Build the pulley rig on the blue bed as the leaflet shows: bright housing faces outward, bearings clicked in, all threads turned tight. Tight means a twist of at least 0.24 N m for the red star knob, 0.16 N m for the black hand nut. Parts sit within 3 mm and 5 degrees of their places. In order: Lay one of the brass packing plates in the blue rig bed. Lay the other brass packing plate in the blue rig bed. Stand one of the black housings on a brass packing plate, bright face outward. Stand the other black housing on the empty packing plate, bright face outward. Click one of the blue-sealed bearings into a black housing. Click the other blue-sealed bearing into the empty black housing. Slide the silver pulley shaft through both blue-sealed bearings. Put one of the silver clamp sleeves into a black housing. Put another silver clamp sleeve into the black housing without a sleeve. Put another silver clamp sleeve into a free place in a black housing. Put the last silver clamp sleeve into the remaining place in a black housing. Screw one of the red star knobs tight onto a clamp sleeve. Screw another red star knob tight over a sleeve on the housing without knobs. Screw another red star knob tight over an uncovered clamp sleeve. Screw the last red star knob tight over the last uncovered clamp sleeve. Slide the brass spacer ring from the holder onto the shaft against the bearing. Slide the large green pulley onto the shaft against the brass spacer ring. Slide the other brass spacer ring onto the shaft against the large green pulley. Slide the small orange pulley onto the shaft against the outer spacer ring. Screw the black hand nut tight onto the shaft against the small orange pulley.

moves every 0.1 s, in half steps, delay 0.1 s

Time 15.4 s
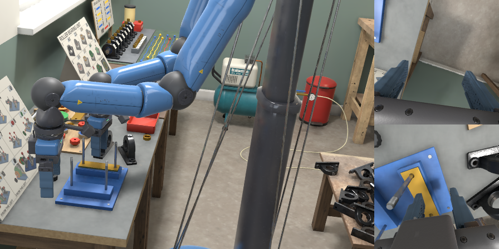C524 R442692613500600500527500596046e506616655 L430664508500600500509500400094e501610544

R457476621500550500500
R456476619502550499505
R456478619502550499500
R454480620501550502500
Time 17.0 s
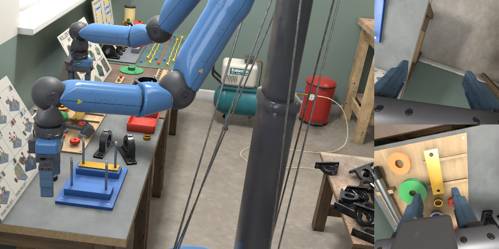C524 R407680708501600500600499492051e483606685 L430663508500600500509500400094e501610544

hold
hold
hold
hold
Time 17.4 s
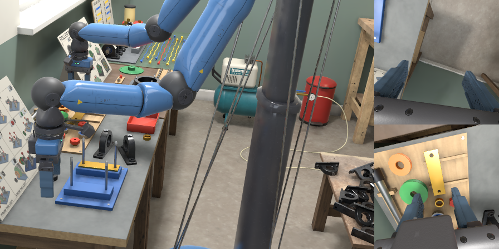C524 R407680708501600500600499491051e482606685 L430664508500600500509500400094e501610544

hold
R500500500
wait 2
R500500500
R500510500e502512499 L500510500e500510500
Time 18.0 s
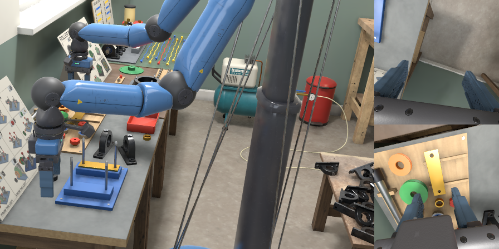C524 R407680708501600500600499491051e482605685 L430664508500600500509500400094e501610544

R500526500e502528499 L500526500e500526500
R500540500e502540499 L500540500e500538500
R499548498e500542500 L500548500e500542500
R499550498e500542500 L500550500e501542502
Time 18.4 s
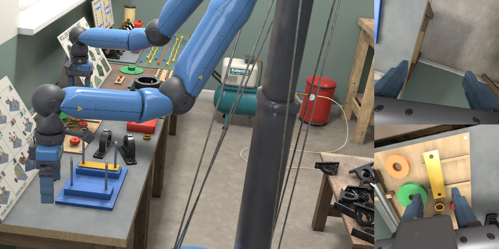C524 R407686708501600500600499491051e482611685 L430669508500600500509500400094e501615544

R500544500e500542500 L500544500e500542500
R501532502e504544499 L500532500e500542500
R501516502e504532499 L500514500e500528500
hold
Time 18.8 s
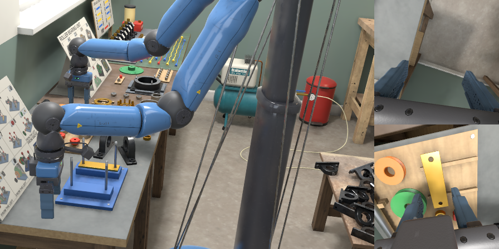C524 R407695708501600500600499491051e482620685 L430679508500600500509500400094e501624544

hold
L503502500
hold
hold
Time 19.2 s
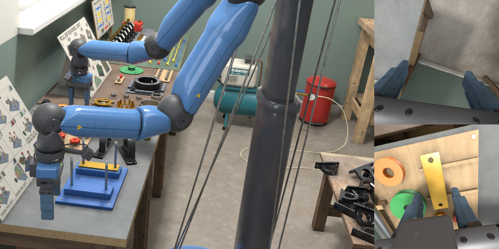C524 R407696708501600500600499491051e482621685 L430679508500600500509500400094e501626544

R502508499501498502500
R502518499
R502532499
R499544498
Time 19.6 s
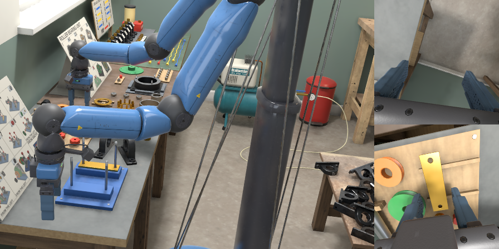C524 R407698708500600500600500492051e482622685 L430679508500600500509500400094e501626544

R500542500
R500524500
R500510500
hold
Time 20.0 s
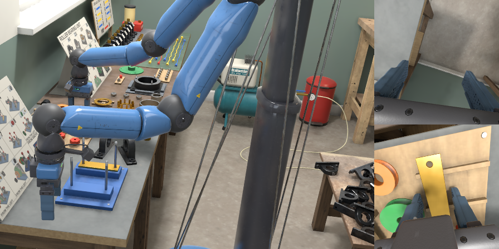C524 R407706708500600500600500492051e479620686 L430679508500600500509500400094e501626544

hold
R500498500500500500460
R500500500500500500460
R500500500500500500460
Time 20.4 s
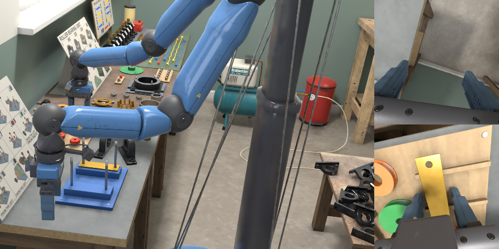C524 R407706708500600500600500492051e479619686 L430679508500600500509500400094e501626544

hold
R500498500500500500460
R500498500498500501490
R500498500498500501490
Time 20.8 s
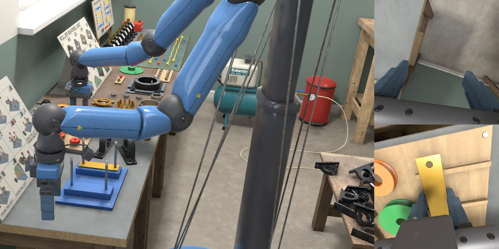C524 R407706708500600500600500492035e479619686 L430679508500600500509500400094e501626544

R500500500500500500490
hold
hold
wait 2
R502488496500498500500
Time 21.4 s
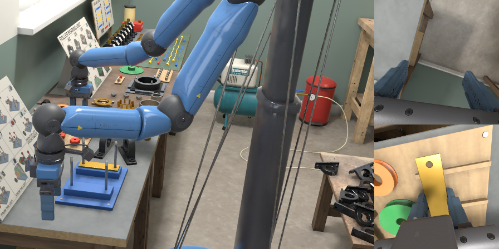C524 R407706708500600500600500492035e479619686 L430679508500600500509500400094e501626544

R505474484500494500500
R513462453500484500500
R521456423500474500500
R528456403500468500500
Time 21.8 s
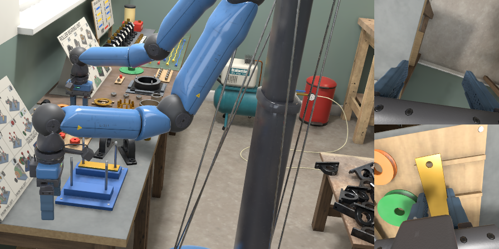C524 R408702703500600500600500498035e484623683 L430679508500600500509500400094e501626545

R532458390500464500500
R532460385500462500500
R531462386500462500500
R531464386499464498500
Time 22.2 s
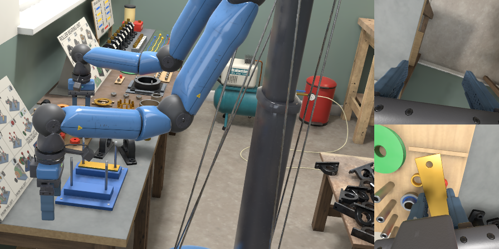C524 R415692680499600501597501525035e495629673 L430679508500600500509500400094e501626544

R531464383499464498500
R531464383499464498500
R531466383499462498500
R531466383500462500500
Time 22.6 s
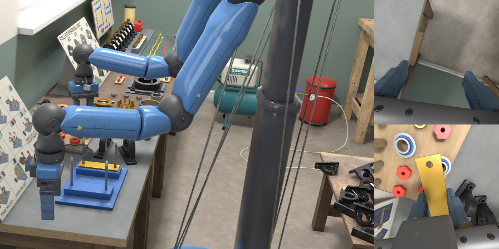C524 R422684654500600501586500550035e501631666 L430679508500600500509500400094e501626544

R531466383498464501500
R531466383497464500500
R531468383499464498500
R530468382500462500500
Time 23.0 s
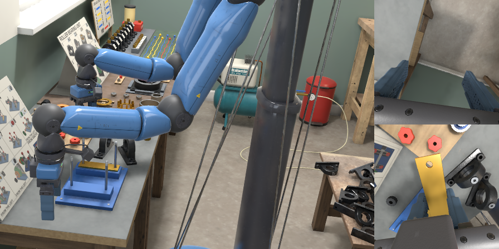C524 R429677628499600500569500573035e502631659 L430679508500600500509500400094e501626544

R530470382500462500500
R530472382500464500500
R530474382499464498500
R532476380499462498500
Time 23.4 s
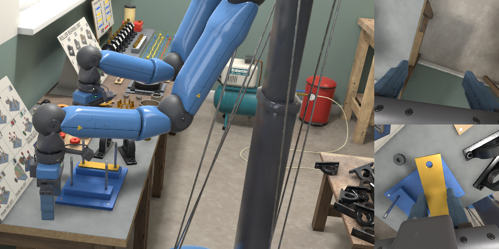C524 R435671602499600501545500589035e499628649 L430679508500600500509500400094e501626545

R531484383498464501500
R530506392498466501500
R524526408500468500500
R514532445500478500500
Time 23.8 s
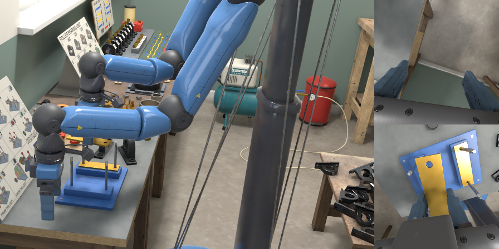C524 R442669577500600500519500598035e496622635 L430679508500600500509500400094e501626545

R505528479497490500500
R500516497
R498502501
hold
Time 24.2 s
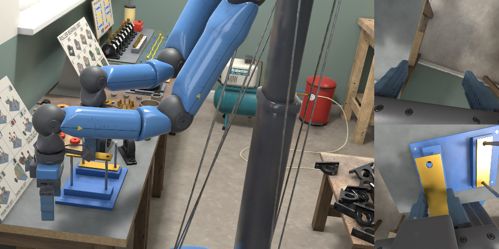C524 R444675569500600500508500600035e495619631 L430680508500600500509500400094e501626544

hold
R500500500
R500502500501500502500
R497506500
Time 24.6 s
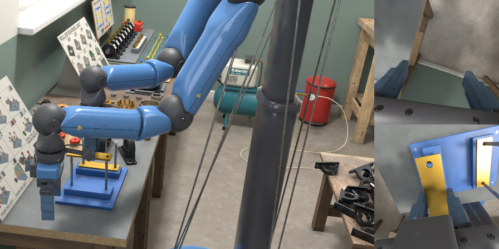C524 R444675569500600500508500600035e495619631 L430679508500600500509500400094e501626545

R497508500
R500508500
R500508500
R501508502
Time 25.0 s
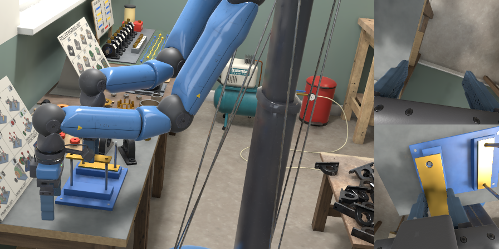C524 R444677569499600500508500600035e495619630 L430679508500600500509500400094e501626544

R500508500
R500508500
hold
hold
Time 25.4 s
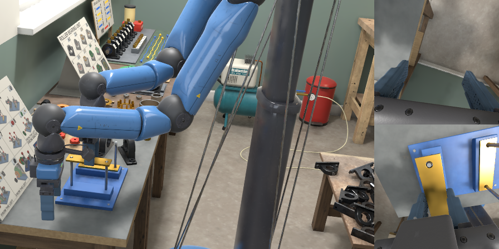C524 R443680569499600500508500600035e495619630 L430679508500600500509500400094e501626544

hold
R503498500
R503502500
R500516500
R500534500
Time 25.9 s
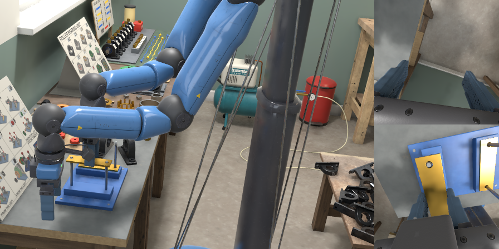C524 R444681569499600500508500600035e495619630 L430679508500600500509500400094e501626544

R500556500
R500572500
R500572500
R500560500
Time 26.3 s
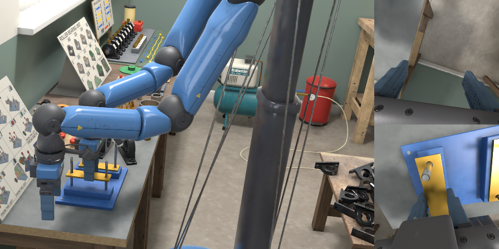C524 R444694569500600500508500600035e494618629 L430679508500600500509500400094e501626544

R500536500
R501518502500500500511
R500506500
R500500500
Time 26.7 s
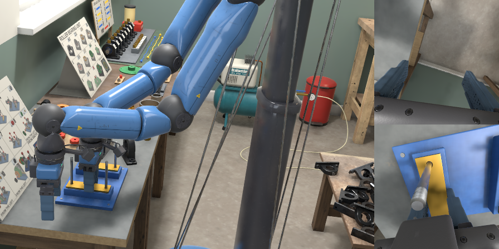C524 R444702569500600500508500600035e492615626 L430679508500600500509500400094e501626544

hold
hold
hold
R501486502
R501468502500502500500 L500498500
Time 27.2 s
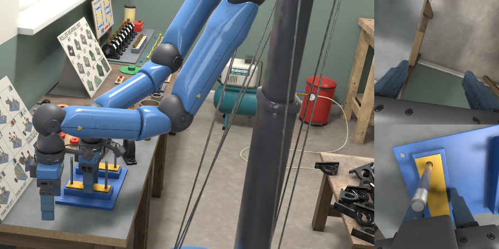C524 R443702569500600500508500600046e492615626 L430680508500600500509500400094e501626544

R501440504500520500500
R502416513500538500500
R502408536500550500500
R500414562500556500500
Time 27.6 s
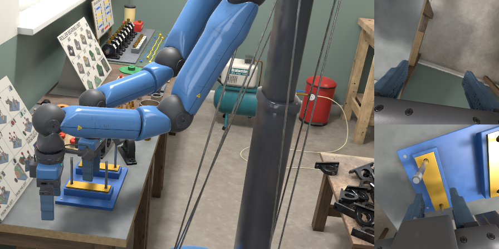C524 R444689570499600500523500597046e495619631 L430679508500600500509500400094e501626544

R499434590500560500500
R500454612502562499507
R499474624502564499500
R499488627500564500500
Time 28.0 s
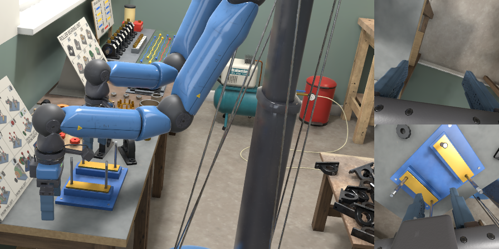C524 R444674588499600500563501578046e501627644 L430679508500600500509500400094e501626544

R499500627500564500500
R499506627502564499500
R499514627502564499500
R499520624502564499500
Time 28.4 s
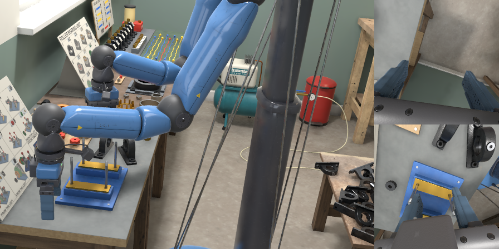C524 R443673616499600499592501539053e509633659 L430679508500600500509500400094e501626544

R499534614502562499500
R499548600502556499500
R500550564500544500500
R501544529501528502500
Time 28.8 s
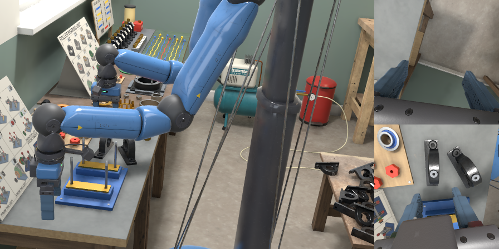C524 R443680641500600500600500494053e518635667 L430679508500600500509500400094e501626544

R499526508503514500500
hold
R500500500
hold
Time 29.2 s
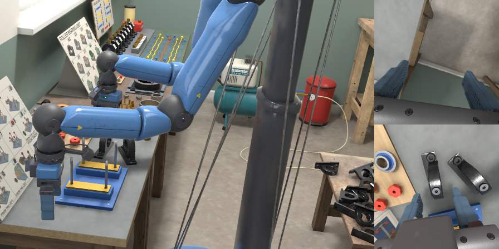C524 R443686645500600500598500481053e519635668 L430679508500600500509500400094e501626544

hold
hold
R500510500
R499522498
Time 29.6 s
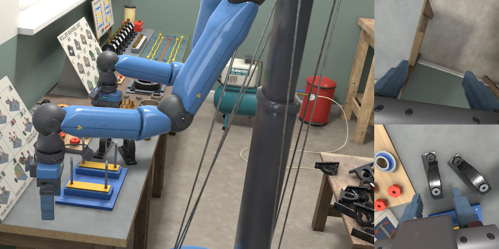C524 R443687645500600500598500481053e519635668 L430679508500600500509500400094e501626544

R499540498
R498554501
R501556502
R500552500
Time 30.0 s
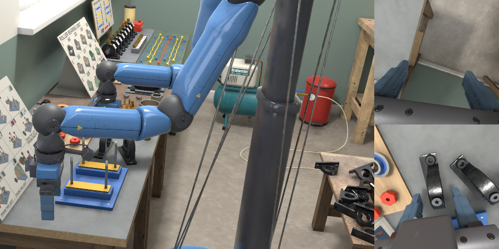C524 R443696645500600500598500481053e519635668 L430679508500600500509500400094e501626544

R500536500
R500518500
hold
hold
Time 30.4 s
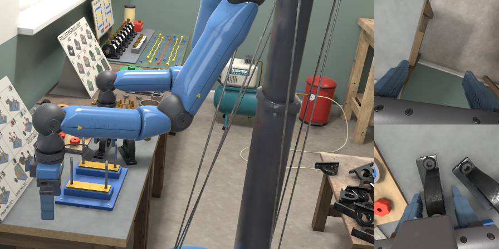C524 R443703645500600500598500481053e519635668 L430679508500600500509500400094e501626544

R500500500498500501460
R500500500500500500460
R500498500500500500460
R500498500500500500460
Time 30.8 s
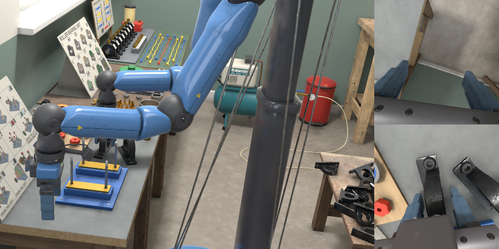C524 R443703645500600500598500481042e519635668 L430679508500600500509500400094e501626544

R500500500500500500465
hold
hold
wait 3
R502486499500496500500
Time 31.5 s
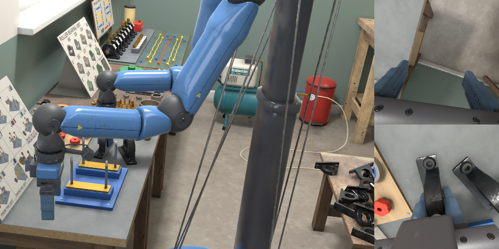C524 R443703645499600500598501481027e519635668 L430679508500600500509500400094e501626544

R501470494500486500500
R498446474500464500500
R501424454500444500500
R505416442500434500500
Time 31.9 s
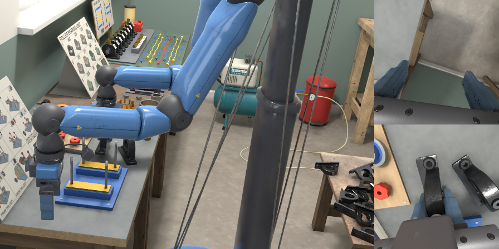C524 R443696641500600500600500500027e519635668 L430679508500600500509500400094e501626544

R505418435500428500500
R504422430500426500500
R504422430498426501500
R504424430498426501500
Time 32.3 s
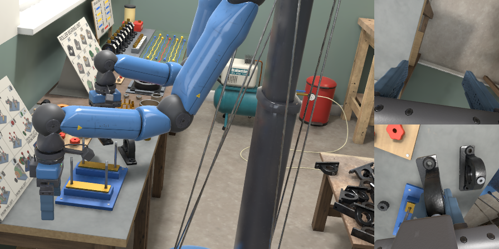C524 R444679627500600500585500552027e515634664 L430679508500600500509500400094e501626544

R503426429500428500500
R497430421498430504500
R492442417496432508500
R502476432500434503500
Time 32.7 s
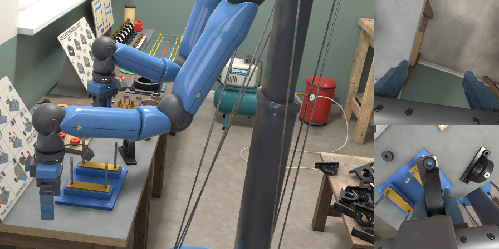C524 R444664610498600499545502589027e507632656 L430679508500600500509500400094e501626544

R514508455504440495500
R514522478502462496500
R505520494500482500500
R501510502
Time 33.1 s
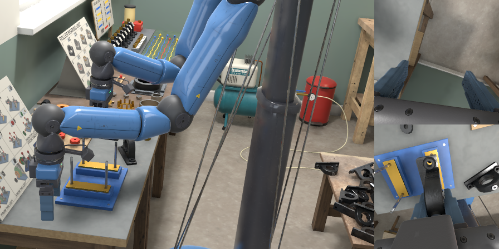C524 R445667601500600500510500600027e505630651 L430680508500600500509500400094e501626544

R501498502
hold
hold
hold
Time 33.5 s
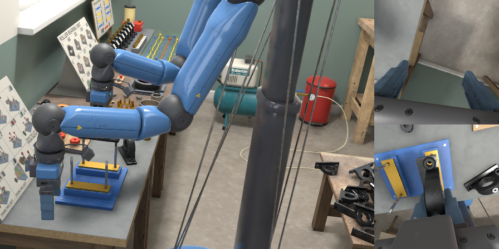C524 R445668602500600500508500600027e505630651 L430679508500600500509500400094e501626544

hold
hold
R501492502
hold
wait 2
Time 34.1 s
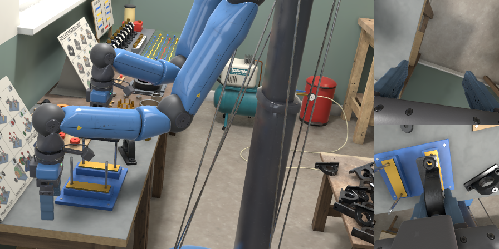C524 R445668602500600500508500600027e505630651 L430679508500600500509500400094e501626544

R502498499
R502502499
R503504500
R503504500
R502504499
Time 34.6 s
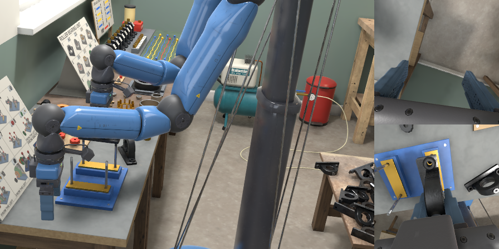C524 R445669602500600500508500600027e505630651 L430679508500600500509500400094e501626544

R502504499
R500504500
R501506502
R501504502
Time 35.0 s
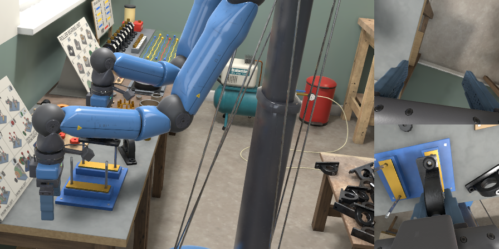C524 R445672601500600500508500600027e506631652 L430679508500600500509500400094e501626544

hold
hold
R502496499
R502510499
